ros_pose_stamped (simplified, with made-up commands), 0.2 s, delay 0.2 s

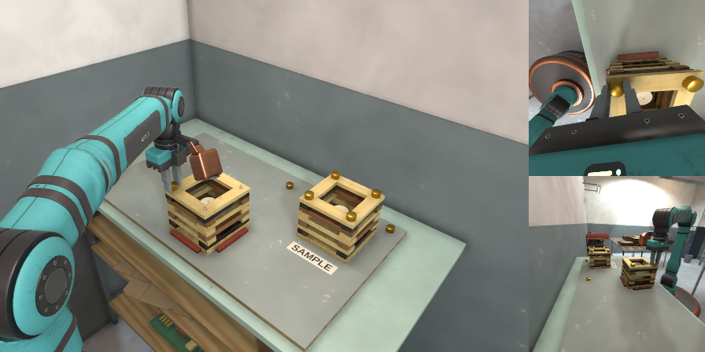R 475 345 163, 0 0 -100, 97 24 0, 24. Base. Camera 43 -439 789, 58 59 -57, 73 -69 2
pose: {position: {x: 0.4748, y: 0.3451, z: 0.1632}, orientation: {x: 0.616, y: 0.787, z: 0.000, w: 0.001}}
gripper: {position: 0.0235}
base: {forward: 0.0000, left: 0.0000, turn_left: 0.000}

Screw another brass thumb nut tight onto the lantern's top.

pose: {position: {x: 0.4752, y: 0.3446, z: 0.1624}, orientation: {x: 0.655, y: 0.756, z: -0.001, w: 0.001}}
gripper: {position: 0.0335}
base: {forward: -0.0001, left: 0.0000, turn_left: 0.000}
